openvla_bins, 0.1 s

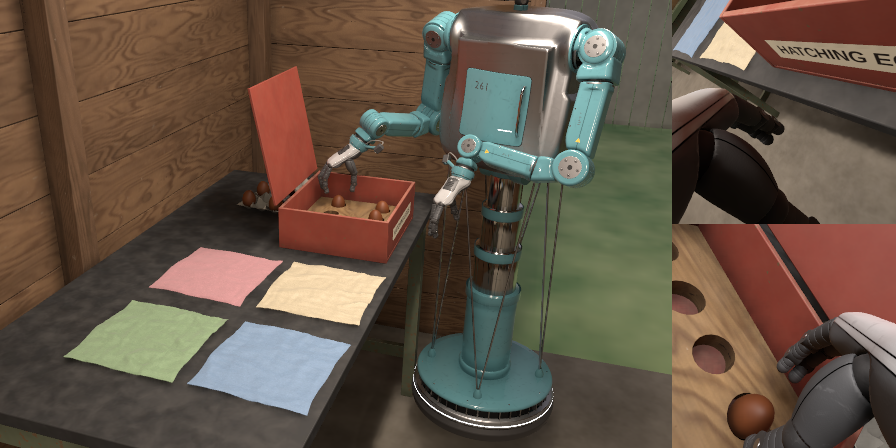R 10 -109 2097, -1 92 39, -99 4 -12, 63, tips 15 8 124, 21 85 125, 4 86 126. L 305 1 1930, 6 89 46, 67 -38 64, 96, tips 15 12 123, 21 -106 124, 4 -106 125. Base. Camera 1618, 1 -92 -39

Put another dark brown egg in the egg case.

130 116 123 128 126 128 168 128 128 128 128 128 128 128 128 128 128 128 128 128 128 128 255 128 128 128 128 128 128 128 128 128 128 128 128
